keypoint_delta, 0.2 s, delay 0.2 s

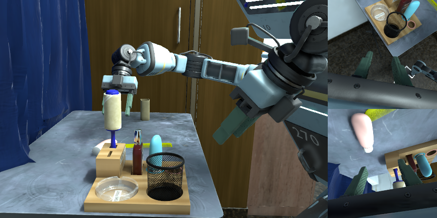R -150 238 928, -6 82 -57, 99 0 -10, 65. L 114 148 463, -43 80 41, 70 0 72, 42. Base. Camera 373, 1 24 97, 100 -3 0

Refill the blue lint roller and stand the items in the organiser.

R489545535471475489466475461 L500500500 B500500500
